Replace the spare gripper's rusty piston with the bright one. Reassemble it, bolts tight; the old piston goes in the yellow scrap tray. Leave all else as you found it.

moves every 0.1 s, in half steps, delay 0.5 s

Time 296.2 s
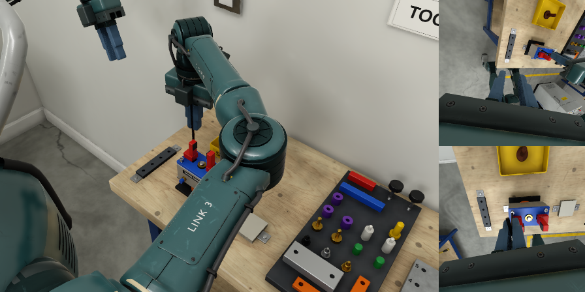C544 R486643407500600499591500457004e512592336 L444617437528590466569457442025e366585418

R504502498500600500500e506492494
R504502496500614500500
R504502496500614500500
R502502494500616500500
R500502494500616500500
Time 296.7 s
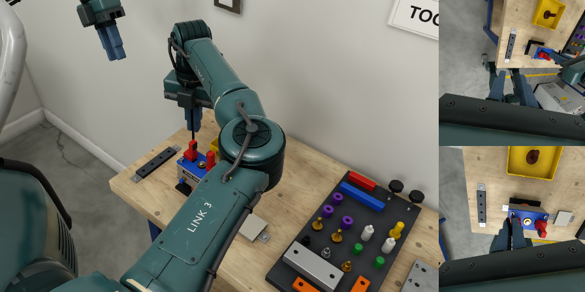C544 R486644407500600499595500467004e511593336 L444617437528590466569456442025e366585418

R498502494500614500500
R498502496500616500500
R496502496500616500500
R496502498500616500500
R494502498500616500500
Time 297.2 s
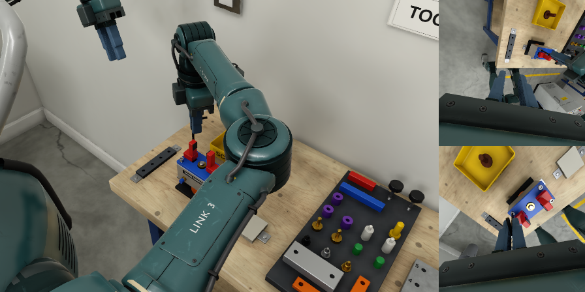C544 R487644406498600500520500402004e514591334 L444617437528590466569457442025e366585418

R494502500500616500500
R494502502500616500500
R494502502502616500500
R494502504502616498500
R494502506500616498500e488486504
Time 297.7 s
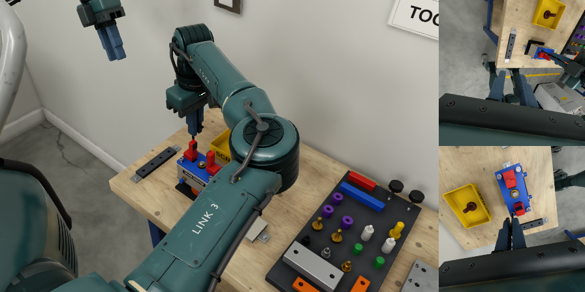C544 R486644404499600501422500438004e515589333 L444617437528590466569457442025e366585418

R496502508500616500500
R498502508502614500500
R498502508502614498500
R500502508502616498500
R502500508500616498500
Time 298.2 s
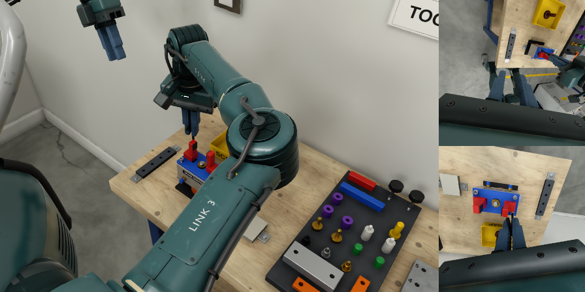C544 R485644404500600501405500532004e514587333 L444617437528590466569457442025e366585418

R504500508500616500500
R504500508502616500500
R504500506502606498500
R502492504500558498500
R500486502500502500500
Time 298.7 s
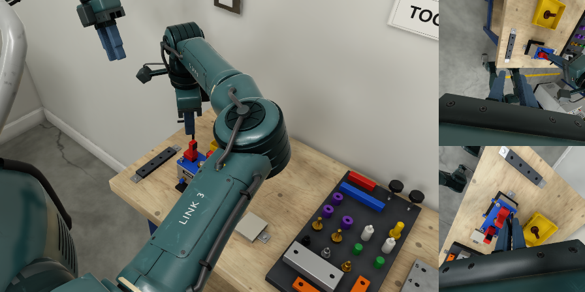C544 R484644405501600500497500600004e511584335 L444617437528590466569457442025e366585418

R498488498502446500500
R498496494500406500500
R498500494500390500500
R498500494500386500500
R500502494500386500500
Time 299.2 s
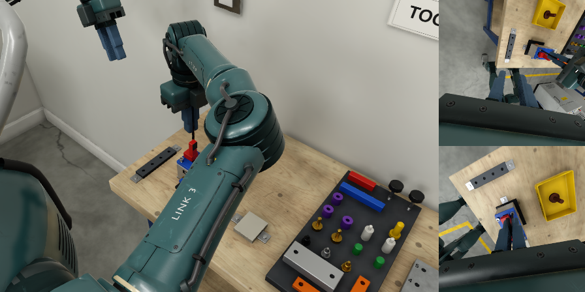C544 R484644406501600498577500563004e508582336 L444617437528590466569457442025e366585418

R500502494500386500500
R502500494500386500500
R504500496500386500500
R504502496500386500500
R504500496500386500500
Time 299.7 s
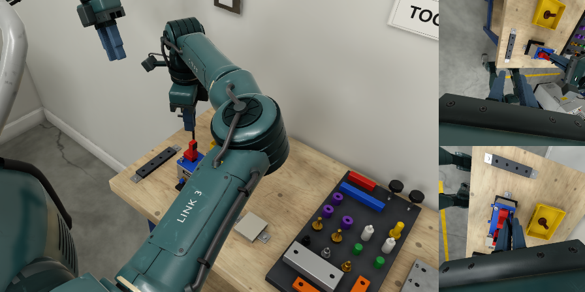C544 R484642405502600500507500600004e511583335 L444617437528590466569456442025e366585418

R506500498500386500500
R506500500500386502500
R506500500500386500500
R506500502500386500500e500502500
R506500502500386500500
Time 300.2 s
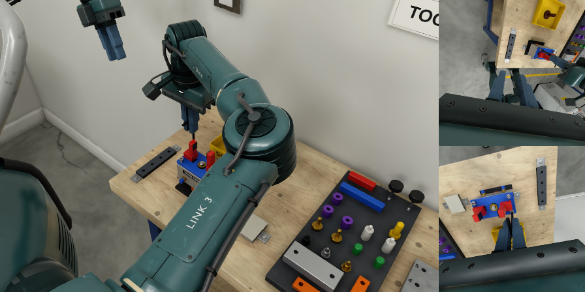C544 R485643404501600502415500552004e514586333 L444617437528590466569456442025e366585418

R504500504500386500500
R504502506500384500500
R502502506500384500500
R500500506500386500500
R498500506500386500500
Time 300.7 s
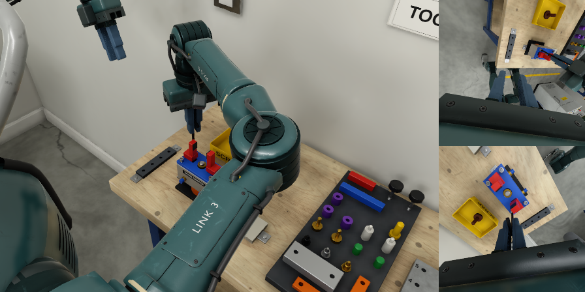C544 R486643404499600501414500448004e515588333 L444617437528590466569457442025e366585418

R498500506500386500500
R498500506500386500500
R496500504500386500500
R494502502500394500500
R496508502500434500500
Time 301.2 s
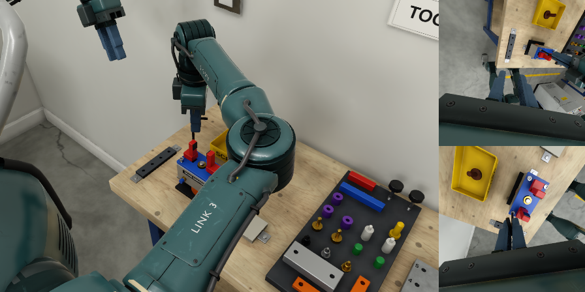C544 R487643406499600500507500400004e514590334 L444617437528590466569457442025e366585418

R500512502
R502508500500496500500
R500504500500500500500
hold
hold
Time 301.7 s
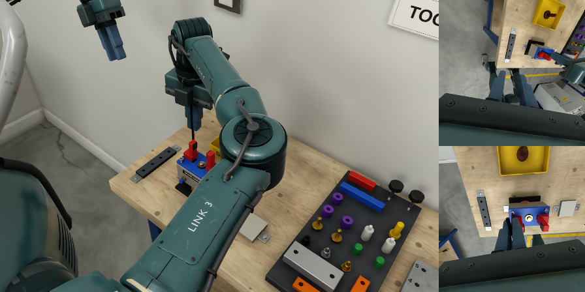C544 R486643407500600499591500458004e512592336 L444617437528590466569457442025e366585418

R502502498500550500500
R504502498500598500500
R504502496500614500500
R504502496500616500500
R502502494500616500500
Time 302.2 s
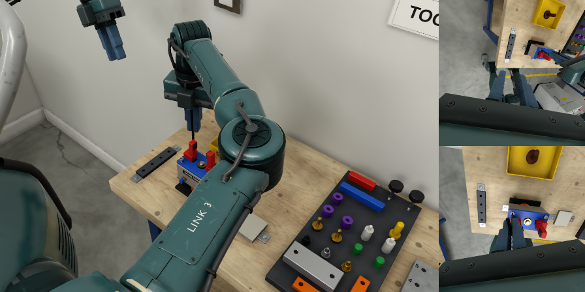C544 R486644407500600499594500467004e511593336 L444617437528590466569457442025e366585418

R500502494500616500500
R498502494500616500500
R498502496500616500500e506488492
R496502496500616500500
R494502496500616500500
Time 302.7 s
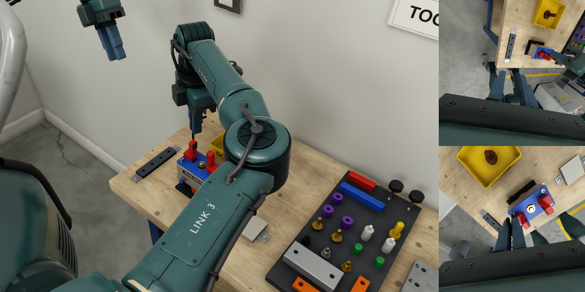C544 R487644406499600499542500409004e513592335 L444617437528590466569457442025e366585418

R494502498500616500500
R494502500502616500500
R494502502502616500500
R494502504502616500500
R494502504500616500500
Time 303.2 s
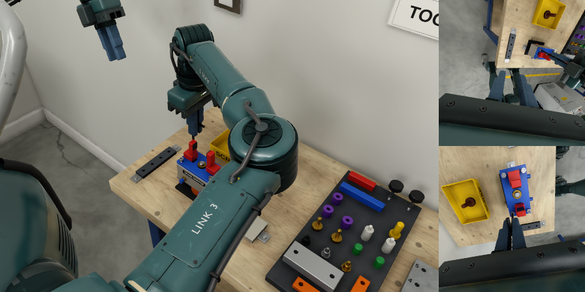C544 R487644404499600501429500429004e515590333 L444617437528590466569457442025e366585418

R494502506502616500500
R496502506502616498500
R498502508502616500500
R500502508500616500500
R500502508500616500500
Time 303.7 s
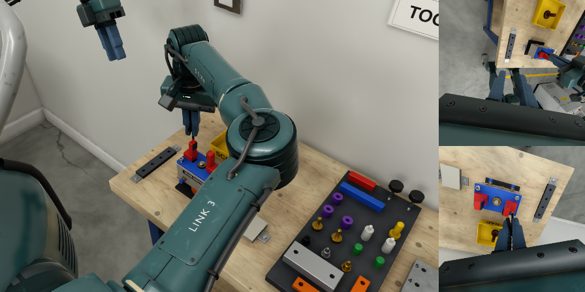C544 R485644404500600501402500521004e515587333 L444617437528590466569457442025e366585418

R502502508500614498500
R502500508500614498500
R504500508502616498500
R504500506502608498500
R504492504500560500500
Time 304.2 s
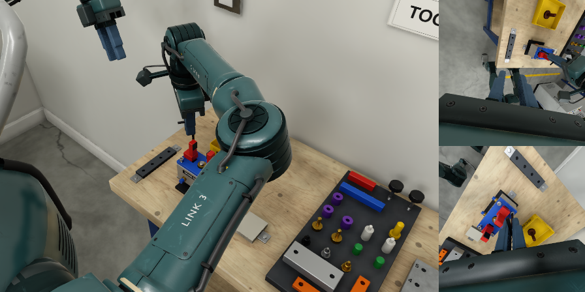C544 R484645405501600500486500599004e512585335 L444617437528590466569457442025e366585418

R500486502500502500500
R498488498502444500500
R496496494502404500500
R498500494500390500500
R498502494500388500500
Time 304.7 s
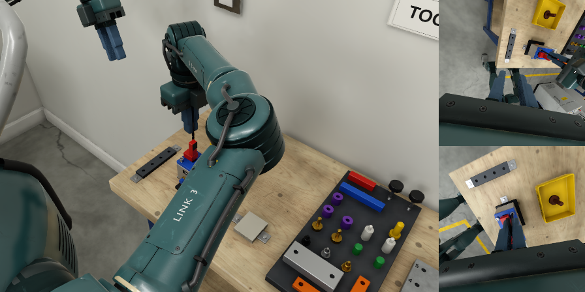C544 R484645406501600499573500568004e509583336 L444617437528590466569457442025e366585418

R500500494500386500500
R502500494500386500500
R502502494500386500500
R504502496500386500500
R504500496500386500500
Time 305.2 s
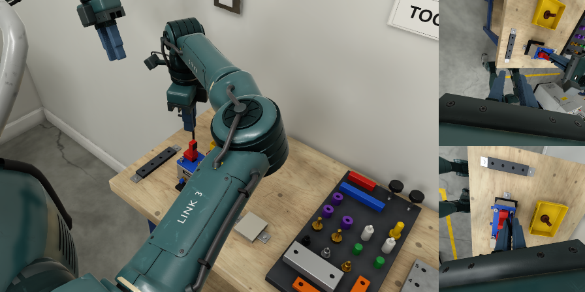C544 R484643406501600500517500599004e510584335 L444617437528590466569456442025e366585418

R504500496500386500500
R504500498500386500500
R506500500500386500500e504500496
R506500502500386500500
R506500502500386500500
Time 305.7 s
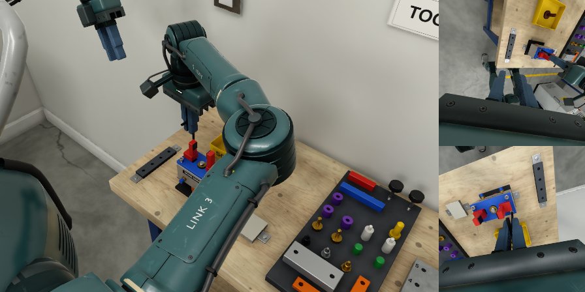C544 R485643404501600501421500561004e514586334 L444617437528590466569456442025e366585418

R506502502500386500500
R506500504500386500500
R504500504500386500500
R502500506500386500500
R500500506500386500500
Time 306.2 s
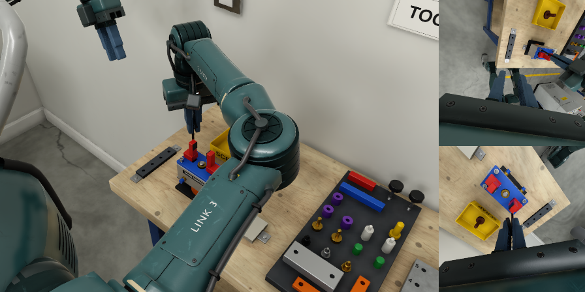C544 R486643404500600502405500468004e515588333 L444617437528590466569456442025e366585418

R498500506498384500500
R498500506500386500500
R496500506500386502500
R496500504500386500500
R496502504500394500500
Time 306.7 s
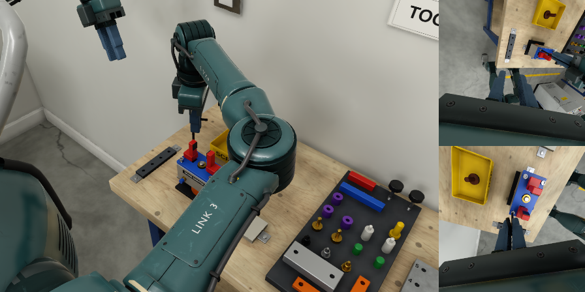C544 R487643405499600500495500400004e515590334 L444617437528590466569457442025e366585418

R498508502500434500500
R500512500500476500500
R500508500
R500504500
hold
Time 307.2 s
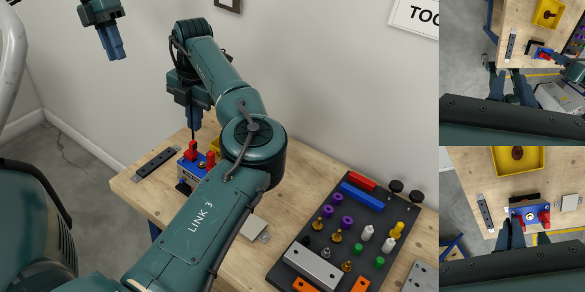C544 R486643407499600499586500449004e512592336 L444617437528590466569457442025e366585418

hold
R502502498500550500500
R504502498500600500500
R504502496500614500500
R504502496500616500500
R502502494500616500500
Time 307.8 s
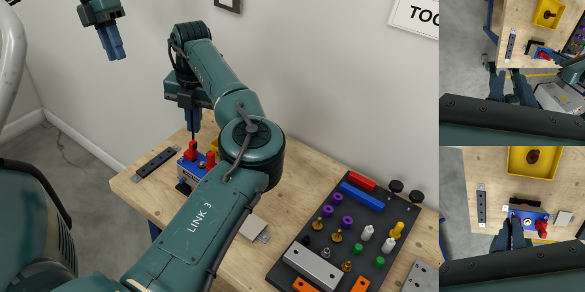C544 R486644407500600499595500467004e511593336 L444617437528590466569457442025e366585418

R500502494500616500500
R498502494500616500500
R496502496500616500500
R496502496500614500500
R494502496500614500500e502484496
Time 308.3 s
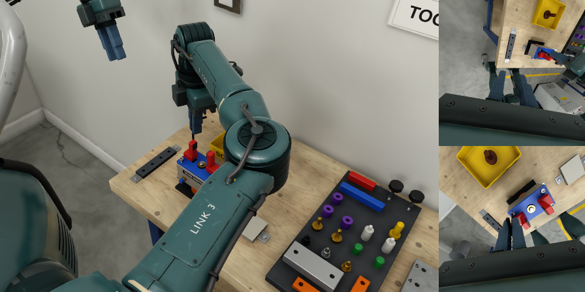C544 R487644406499600499531500405004e513592335 L444617437528590466569457442025e366585418

R494502498500616500500
R494502500502616500500
R494502502502616500500
R494502502502616500500
R494502504500616500500
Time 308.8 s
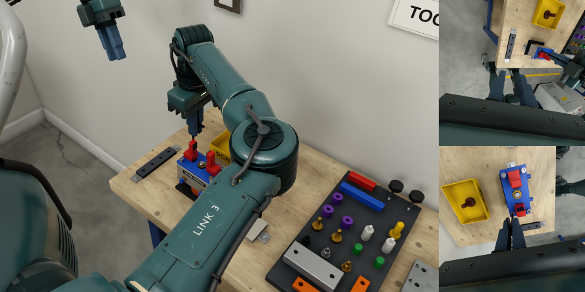C544 R487645404499600501429500429004e515591333 L444617437528590466569457442025e366585418

R494502506500616500500
R496502506502616500500
R496502508502616498500
R498502508500616500500
R500502508500616500500
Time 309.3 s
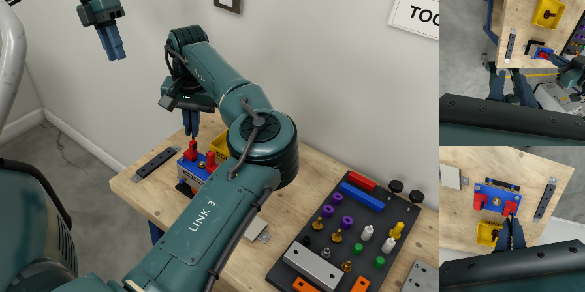C544 R485645404500600501402500521004e515587333 L444617437528590466569457442025e366585418

R502502508502614498500
R502500508502614498500
R504500508500616500500
R504500506500608500500
R502492504502560498500
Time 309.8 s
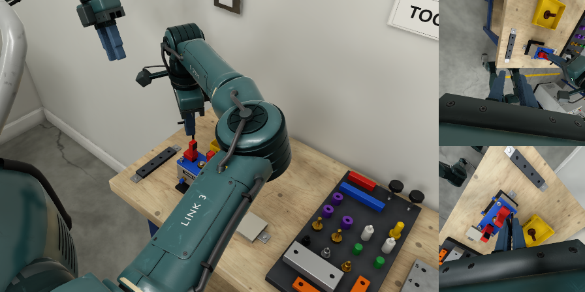C544 R484645405501600500486500599004e512585335 L444617437528590466569457442025e366585418

R500486500502502500500
R498488498502444500500
R498496496500404500500
R498500496498390500500
R498502494500388500500
